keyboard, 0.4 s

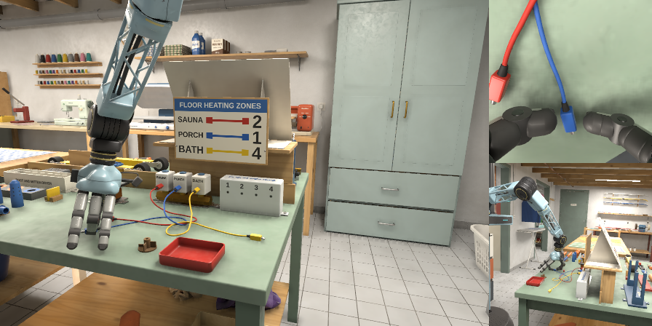R -388 325 729, -17 98 -10, 36 -3 -93, 25, tips 0 -26 158, 30 125 157, 0 23 160, -30 125 156. Camera 334, 0 20 98, 100 -1 0

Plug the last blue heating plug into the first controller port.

> a1 f2 x3 thumb 0 3 -1 middle 0 -3 -1
